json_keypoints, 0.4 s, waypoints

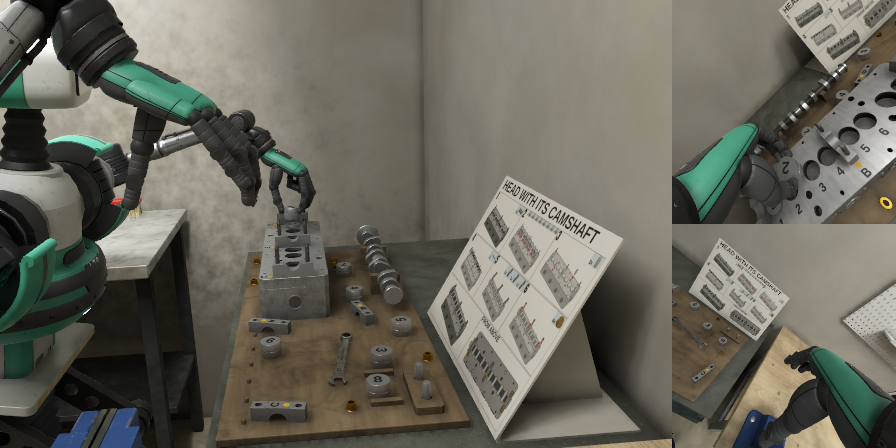R 351 -317 1214, 1 0 -100, 100 1 1, 96, tips 15 -12 123, 21 106 124, 4 106 125, -13 107 122, -28 104 102. L 434 457 1014, 0 0 -100, -99 16 0, 28, tips 15 -23 124, 24 -66 126, 6 -67 125, -11 -43 56, -22 -42 51. Base. Camera 465 -941 1341, 5 97 -26, 100 -6 -5
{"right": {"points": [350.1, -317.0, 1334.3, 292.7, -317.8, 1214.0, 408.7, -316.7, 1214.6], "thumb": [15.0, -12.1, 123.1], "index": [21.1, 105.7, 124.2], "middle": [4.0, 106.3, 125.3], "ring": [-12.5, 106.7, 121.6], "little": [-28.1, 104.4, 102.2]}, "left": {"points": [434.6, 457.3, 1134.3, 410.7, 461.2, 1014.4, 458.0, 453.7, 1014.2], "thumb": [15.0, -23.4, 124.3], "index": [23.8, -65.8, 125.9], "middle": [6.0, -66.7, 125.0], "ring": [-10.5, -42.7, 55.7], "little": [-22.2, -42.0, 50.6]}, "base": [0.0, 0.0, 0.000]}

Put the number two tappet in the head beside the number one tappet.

{"right": {"points": [349.9, -317.2, 1334.1, 292.5, -318.0, 1213.8, 408.5, -316.9, 1214.4]}, "left": {"points": [433.9, 497.2, 1108.2, 417.4, 499.8, 988.2, 449.9, 494.9, 988.2], "thumb": [16.8, -38.6, 120.9], "index": [22.3, -56.4, 123.5], "middle": [5.9, -61.5, 123.2], "ring": [-10.3, -42.5, 56.0], "little": [-21.8, -42.0, 50.4]}, "base": [0.2, 0.0, 0.000]}
